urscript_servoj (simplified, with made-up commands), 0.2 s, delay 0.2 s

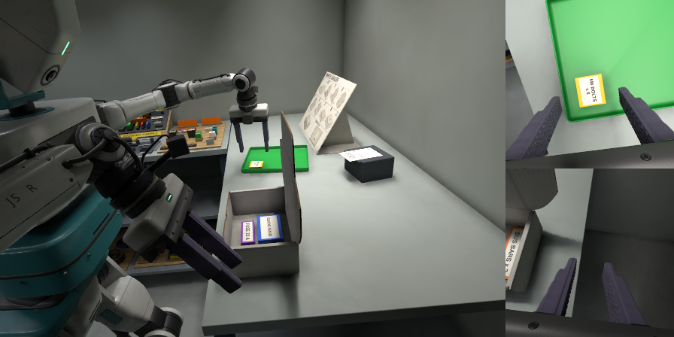R joints 105 61 -90 136 70 -85 76, 452 -220 140, 57 0 -82, 0 -100 0, 39. L joints 94 62 -86 87 80 -101 102, 499 451 85, 4 20 -98, 98 -19 0, 83. Torso joints 310. Base. Camera 509 -562 467, -2 91 -42, 100 -2 -10
right: servoj([1.8294, 1.0706, -1.5689, 2.3803, 1.2304, -1.4856, 1.3229])
right: rq_move(178)
left: servoj([1.6380, 1.0842, -1.4948, 1.5159, 1.3927, -1.7569, 1.7838])
left: rq_move(89)
set_torso([0.310])
set_base([0.000, 0.000, 0.0000])

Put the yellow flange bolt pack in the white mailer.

left: servoj([1.5745, 1.0894, -1.5059, 1.5154, 1.3665, -1.6894, 1.7999])
left: rq_move(119)
